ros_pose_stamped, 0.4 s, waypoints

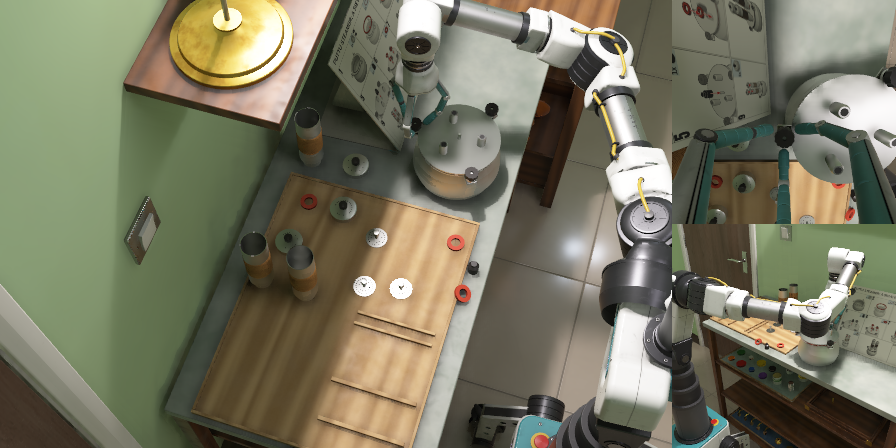R 514 -467 135, -1 0 -100, -85 53 1, 34, tips 0 -23 199, 20 12 199, -21 12 200. Base. Camera 287 607 1747, 17 -44 -88, -96 -29 -4
pose: {position: {x: 0.5145, y: -0.4667, z: 0.1346}, orientation: {x: 0.486, y: -0.874, z: -0.002, w: 0.002}}
gripper: {position: 0.0342}
thumb: {thumb_x: 0.0000, thumb_y: -0.0230, thumb_z: 0.1990}
index: {index_x: 0.0205, index_y: 0.0119, index_z: 0.1992}
middle: {middle_x: -0.0207, middle_y: 0.0117, middle_z: 0.1999}
base: {forward: 0.0000, left: 0.0000, turn_left: 0.000}

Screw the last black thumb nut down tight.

pose: {position: {x: 0.5140, y: -0.4656, z: 0.1347}, orientation: {x: 0.856, y: -0.518, z: 0.000, w: -0.001}}
thumb: {thumb_x: 0.0000, thumb_y: -0.0232, thumb_z: 0.1990}
index: {index_x: 0.0200, index_y: 0.0119, index_z: 0.1991}
middle: {middle_x: -0.0206, middle_y: 0.0117, middle_z: 0.1999}
base: {forward: 0.0001, left: 0.0001, turn_left: 0.000}
